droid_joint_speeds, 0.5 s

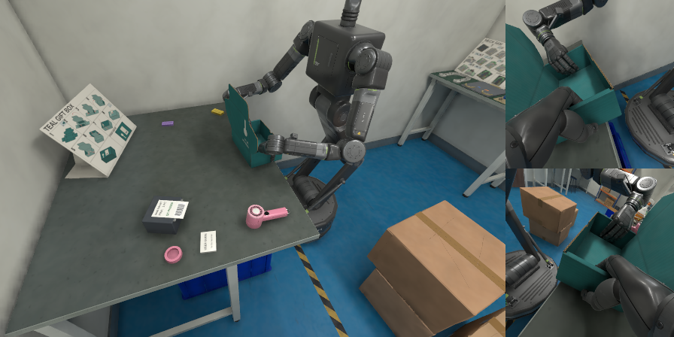R joints 26 21 -29 79 72 -92 -68, 379 -119 824, -21 3 -98, -10 99 6, 7, tips 17 36 123, 21 56 125, 5 60 124, -12 61 121, -28 58 109. L joints 16 26 -25 92 71 -84 -56, 349 124 825, -21 -9 -97, -13 99 -7, 5, tips 15 -32 124, 21 -51 126, 4 -53 125, -13 -53 122, -28 -55 109. Torso joints 391. Base. Camera 735 919 1569, -25 -69 -68, -94 33 2

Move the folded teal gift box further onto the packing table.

[0.00, 0.02, 0.02, 0.09, 0.00, 0.00, 0.02, 1.00, 0.000, 0.000, 0.000, 0.000, 0.000, 0.000, 0.000, 0.000, 0.000, 0.000, 0.000, 0.000, 0.000, 0.000, 0.000, -0.01, 0.00, 0.01, 0.04, -0.01, 0.02, 0.00, 1.00, 0.001, 0.002, 0.001, 0.001, -0.003, 0.002, -0.001, -0.002, 0.001, -0.001, -0.002, 0.001, 0.000, 0.000, 0.000, 0.000, 0.000, 0.000, 0.000]
